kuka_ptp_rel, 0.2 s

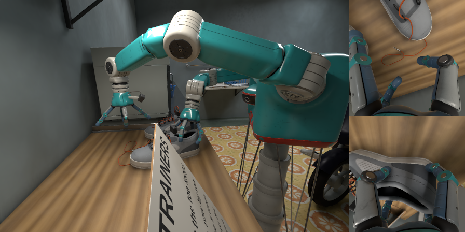R joints 88 3 -76 80 -103 63 102, 372 196 62, 8 41 -91, -99 13 -3, 84, tips 0 -50 123, 56 0 123, 0 47 123, -56 0 124. L joints 109 41 -124 56 -46 72 152, 599 276 138, -1 1 -100, -66 75 1, 45, tips 0 35 117, 96 0 109, 0 -24 111, -96 0 108. Torso joints 459. Base. Camera 207 803 364, 31 -90 -30, -95 -32 -3

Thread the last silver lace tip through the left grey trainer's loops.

R: PTP_REL {A1 0.01, A2 0.02, A3 0.00, A4 0.06, A5 -0.03, A6 0.01, A7 0.05}
R: GRIP(69.0)
L: PTP_REL {A1 -1.44, A2 -1.66, A3 -0.06, A4 -1.55, A5 0.04, A6 -1.36, A7 1.71}
L: GRIP(31.0)
L: SET_thumb({thumb_x 0.0, thumb_y -4.8, thumb_z -1.4})
L: SET_middle({middle_x 0.0, middle_y 1.0, middle_z -0.1})
